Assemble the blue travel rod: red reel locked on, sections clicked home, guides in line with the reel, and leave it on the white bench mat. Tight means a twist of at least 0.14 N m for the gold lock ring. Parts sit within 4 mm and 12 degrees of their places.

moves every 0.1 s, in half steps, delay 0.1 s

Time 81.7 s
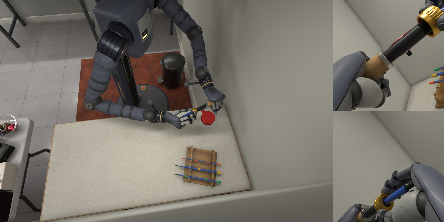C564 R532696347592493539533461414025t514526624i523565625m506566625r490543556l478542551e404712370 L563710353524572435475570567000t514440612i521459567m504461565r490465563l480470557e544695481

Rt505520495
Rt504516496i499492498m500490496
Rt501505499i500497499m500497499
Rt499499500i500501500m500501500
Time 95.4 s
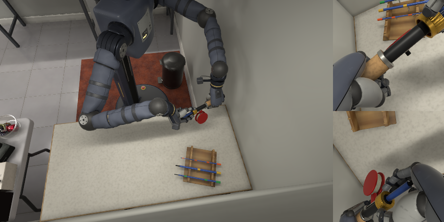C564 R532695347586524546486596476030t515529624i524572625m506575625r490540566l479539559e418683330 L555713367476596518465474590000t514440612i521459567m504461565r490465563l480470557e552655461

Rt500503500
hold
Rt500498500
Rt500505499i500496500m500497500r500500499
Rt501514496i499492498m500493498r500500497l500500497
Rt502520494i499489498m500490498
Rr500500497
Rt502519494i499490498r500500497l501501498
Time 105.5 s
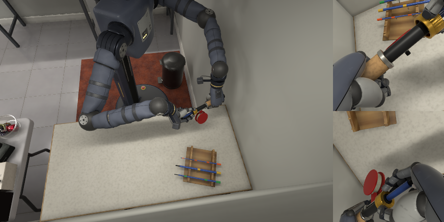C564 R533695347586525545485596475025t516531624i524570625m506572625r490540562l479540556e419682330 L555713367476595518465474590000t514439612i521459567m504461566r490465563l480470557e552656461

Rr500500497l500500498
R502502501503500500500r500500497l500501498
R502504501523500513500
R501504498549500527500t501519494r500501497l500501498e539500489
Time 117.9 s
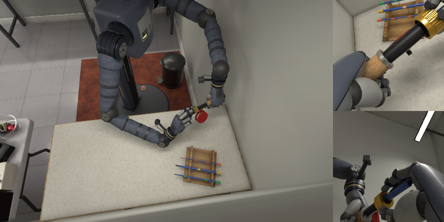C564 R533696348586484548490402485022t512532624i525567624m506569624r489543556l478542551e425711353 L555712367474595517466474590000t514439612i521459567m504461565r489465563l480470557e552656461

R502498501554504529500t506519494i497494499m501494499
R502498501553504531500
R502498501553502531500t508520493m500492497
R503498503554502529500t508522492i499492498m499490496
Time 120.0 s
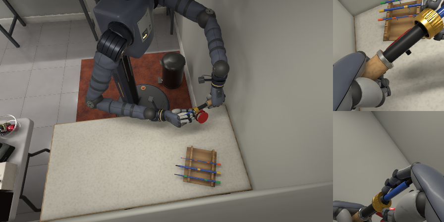C564 R532696349594495533526452416026t507529624i524569624m506571624r490543556l478542551e405714372 L555712367474595517465475590000t514439612i521459567m504461565r489465563l480470557e552656461

Rt507490500i500508501m500502501r500498506l501498505
Ri500503501m500500501r500499504l500499503
Rt503498501i500498501r501497504l501499505
Ri500497500r500498504l501499504
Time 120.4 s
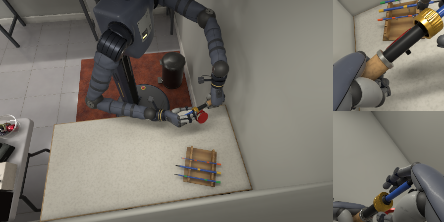C564 R533696349594494533526452416041t514519624i524576626m506573625r490541561l478540555e405714373 L555713367474595517465474590000t514439612i521459567m504461565r489465563l480470557e552656461

R504502498481498488500
R504502495451498471500r500500502
R504504495434496460500r500501502l500500501 L504506490482502484500
R505506497429496459500 L511510478455500469500
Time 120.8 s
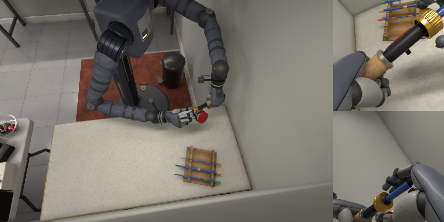C564 R532696348592488536516425435038t515520625i524573625m506573625r490540565l479539559e410712363 L556713366478597512464481591000t514439612i521459567m504461565r489465563l480470557e553656463

R506504500432496462500 L513508477445500462500
R504502501438494464500 L511502478445500465500e520514547
R503500500442494465500 L508500478448500468500e511528536
R503502497445496468500 L505500476453500469500e498564533
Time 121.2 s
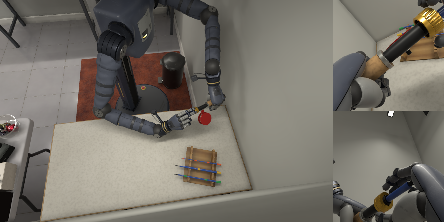C564 R533696349588484545496404472038t515520625i524573625m506573625r490540566l478539559e423711355 L560713361499597476463522590000t514439612i521459567m504461565r489465563l480470557e558662474

R502502494454498473500 L504498480461498474500e488580526
R504500498475498486500 L502500491478498483500e488552514
L500500497
hold
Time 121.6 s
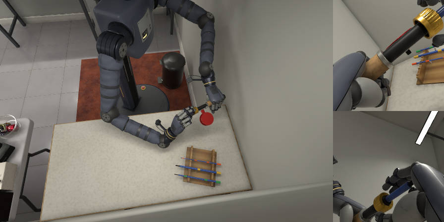C564 R533696348585483550481402498038t515520625i524573625m506573625r490540566l478539559e429710351 L562712357511588454467547582000t514439612i521459567m504461565r489465563l480470557e556673478

R500500500500498500500
hold
hold
Rt500506500i500495500m500495500
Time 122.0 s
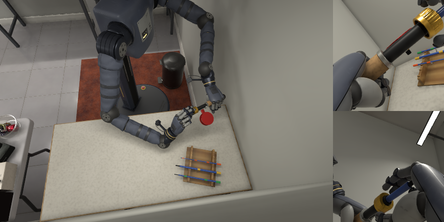C564 R533696348585483551481402498038t515520625i524573625m506573625r490540566l478539559e430710351 L561712357511588454467547582000t514439612i521459567m504461565r489465563l480470557e556673478

R503500500
Rt500506500i500495500m500495500
Rt500505500i500495500m500499500
Rt500503500i500495500
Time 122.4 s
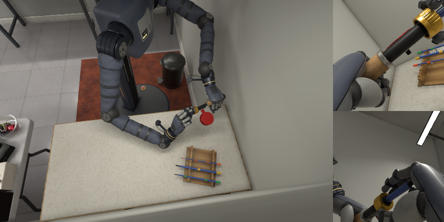C564 R533696348585483551481402498028t515526625i524568625m506569626r490540566l478539559e430710351 L561712357511588454467547582000t514439612i521459567m504461565r489465563l480470557e556673478

Rt500504499i499499500m500498499
Rt501514496i499494498m500492497r500500498l500500498
Rt502524491i498489496m499487495r500500497l501500497
Rt503528489i498486495m499486495r500500497
Rr500500497l501501497
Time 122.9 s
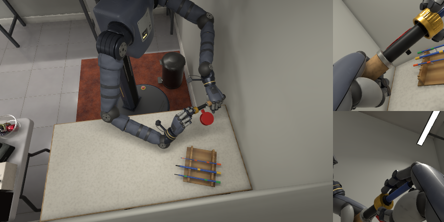C564 R533696348584483551481402498021t516530624i524564624m506567625r490540563l479539557e430710351 L562712357511588454467547582000t514439612i521459567m504461565r489465563l480470557e556673478

Ri498490497m500486495r500500497
Rt501525491r500500497l500500498
Rr500500497l500500498
hold
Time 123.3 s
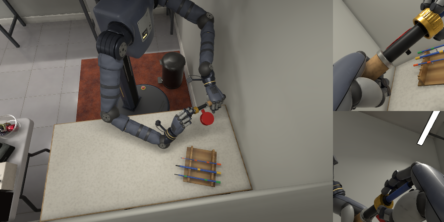C564 R533696348584483551481402498020t516530624i523563624m505567625r490540559l479540553e430710351 L562712357511588454467547582000t514439612i521459567m504461565r489465563l480470557e556673478

R504500501502500501500t500525490r500501497l500501498
R504500501510502506500
R502498501518502510500
R502498501520500510500i499491498r500501499l500501499
R503500500520500510500
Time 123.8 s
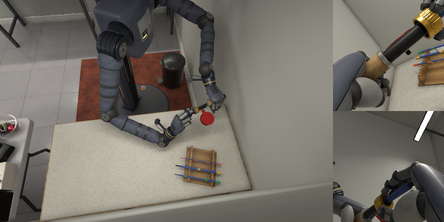C564 R533696348586483549486401491020t514530624i523563624m506568625r490541557l478541552e426711352 L562712357511588454467547582000t514439612i521459567m504461565r489465563l480470557e556673478

R504500501520502510500
R504500501519502512500m500485494r499501499
R503500500518502510500
R503500500516500509500
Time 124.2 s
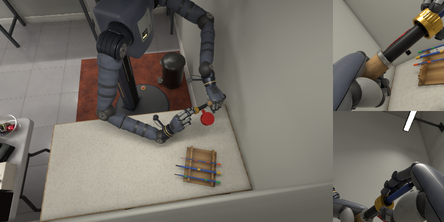C564 R533696348587484546494403477020t512531623i524562624m507568625r490542556l478542551e422711354 L562712357511588454466546582000t514439612i521459567m504461565r489465563l480470557e556673478

R503500500513500506500t506526491i499493498r500501500
R504500498512502505500
R506500500510502506500t508526491
R504500501509500505500
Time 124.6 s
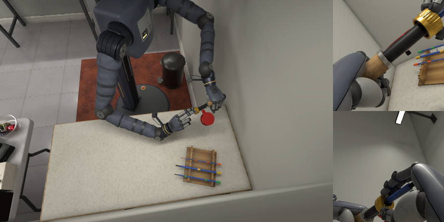C564 R533696348588484544498405469019t510531624i524561624m507568625r490543556l478542551e420711356 L562712357511588455466546582000t514439612i521459567m504461565r489465563l480470557e556673478

R503500500
Rt510526490i498494498m498484493
hold
hold
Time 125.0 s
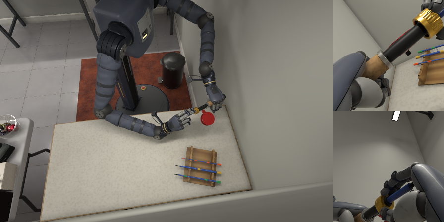C564 R532696348588484544500406467019t512531624i523561624m507568625r490543556l478542551e420711356 L562712357511589455466546582000t514439612i521459567m504461565r490465563l480470557e556672478

Rt506517495i499496499m499489496
Rt501504499i500499500m500497499
Rt499499500i500501500m500501500
Rt500498500i500503500m500503500
Rt500497500i500505500m500505500
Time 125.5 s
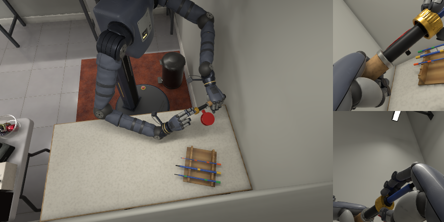C564 R532696348588484544500406467023t511528624i524562624m507569625r490543556l478542551e420711356 L562712357511588455466546582000t514439612i521459567m504461565r489465563l480470557e556673478

Rt501494500i500507501m500506500r500500501l500500501
Rt503485500i500516501m500512500r500498503l501498503
Rt503488500m500508500r500497504l500499503
Rt503493500m499503500r500498506l501498505
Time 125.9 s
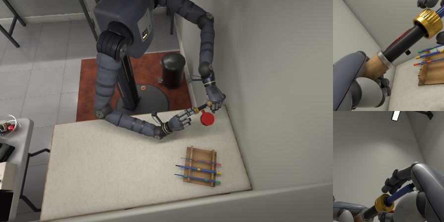C564 R533696348589484544500406467049t513515624i524577625m507580625r490541559l478540554e420711356 L562712357511588454466547582000t514439612i521459567m504461565r489465563l480470557e556673478

Ri500502500r500500504
R500502497r500500502l500500503
R489500491r500500502l500500502
R472498481r500500502
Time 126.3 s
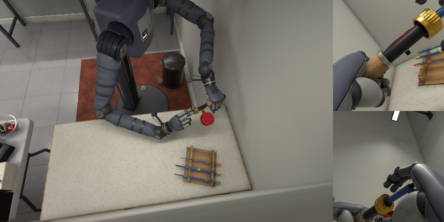C564 R532696348589484544500406466051t515514624i524579625m506579625r490540563l478539558e419711356 L561712357512588454467547582000t514439612i521459567m504461565r489465563l480470557e556673478

R441498464r500500502
R417498452r500500502l501500501
R409496446
R420494451
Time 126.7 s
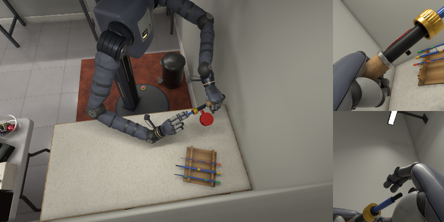C564 R518695340589485544500406466051t515514624i524579625m506579625r490540566l479539559e407704353 L561712356513588455468547582000t514439612i521459567m504461565r489465563l480470557e556673478

R457498473
R488502492
R500502500
hold
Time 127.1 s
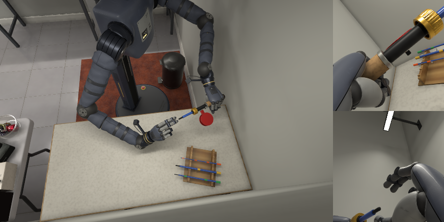C564 R510694335588484544500406466051t515514624i524579625m506579625r490540566l479539560e404701352 L561712356513588455468547582000t514439612i521459567m504461565r489465563l480470557e556673478

Ri500501500
Rt500496501i499506501m500493497
Rt500488502i496515502m499476484
Rt500480500i494521499m499467465
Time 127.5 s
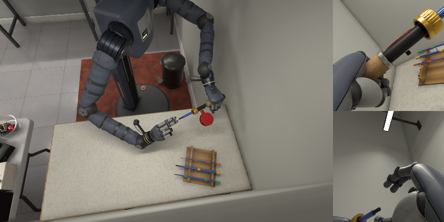C564 R510694335588484544500406466053t515511625i523584626m506574623r490540566l479539560e404701352 L561712356513588455468547582000t514439612i521459567m504461565r489465563l480470557e556673478

Rt501480498i494518497m500476459
Rt500486497i495511497m501490469
Rt500493498
Rm501499494
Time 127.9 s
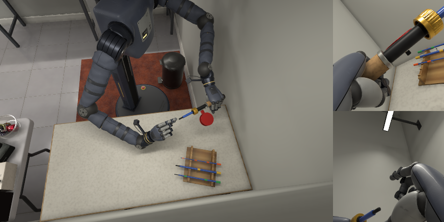C564 R510694335588484544500406466071t515489623i516606624m506544578r490540566l479539560e404701352 L561712356513588455468547582000t514439612i521459567m504461565r489465563l480470557e556673478

hold
Rm500500499 B500500498
B500500487
B500500469
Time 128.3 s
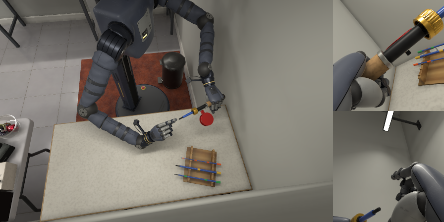C564 R509694334589484543499406466072t515488623i515606624m506544574r490540566l479539560e403701353 L560712355512588455469547583000t514439612i521459567m504461565r489465563l480470557e556673476

R496502499 L497500497 B500500452
B500500443
L494500498 B500500442
R498502499 B500500449
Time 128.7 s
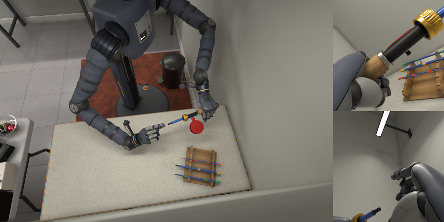C564 R490694326594484530495406466073t515488623i515606624m506544574r490540566l479539560e386701361 L544712340506588453481547586000t514439612i521459567m504461565r489465563l480470557e557673458

R502502501 B500500463
B500500481
L505502504 B505500490
R506502502 B517500483
